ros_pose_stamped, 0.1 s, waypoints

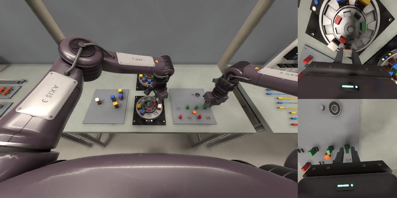R 465 -385 38, -1 -1 -100, -1 -100 1, 23. L 501 -63 54, 0 0 -100, 87 50 0, 25. Base. Head 0 55. Camera 129 -3 610, 56 0 -83, 0 -100 0
right_pose: {position: {x: 0.4652, y: -0.3850, z: 0.0382}, orientation: {x: 1.000, y: -0.006, z: -0.005, w: 0.003}}
right_gripper: {position: 0.0229}
left_pose: {position: {x: 0.5006, y: -0.0630, z: 0.0541}, orientation: {x: 0.501, y: 0.865, z: 0.001, w: 0.001}}
left_gripper: {position: 0.0253}
base: {forward: 0.0000, left: 0.0000, turn_left: 0.000}
head: {pan: 0.000, tilt: 0.967}

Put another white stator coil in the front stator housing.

right_pose: {position: {x: 0.4647, y: -0.3849, z: 0.0320}, orientation: {x: 1.000, y: -0.006, z: -0.004, w: 0.002}}
left_pose: {position: {x: 0.5001, y: -0.0625, z: 0.0470}, orientation: {x: 0.501, y: 0.866, z: 0.001, w: 0.002}}
left_gripper: {position: 0.0003}
base: {forward: -0.0002, left: -0.0002, turn_left: 0.000}
head: {pan: 0.016, tilt: 0.967}
